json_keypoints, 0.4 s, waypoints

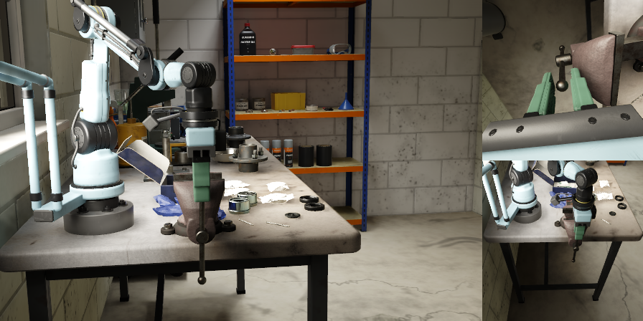R 289 -214 991, 0 0 -100, -25 97 0, 27. Camera 496 -1183 1217, -13 98 -17, 99 13 -2
{"arm": {"points": [289.3, -214.4, 1111.2, 295.1, -237.1, 991.2, 283.5, -191.7, 991.2]}}

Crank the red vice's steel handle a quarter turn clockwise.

{"arm": {"points": [290.4, -218.8, 1156.7, 301.1, -261.0, 1036.7, 279.6, -176.9, 1036.7]}}
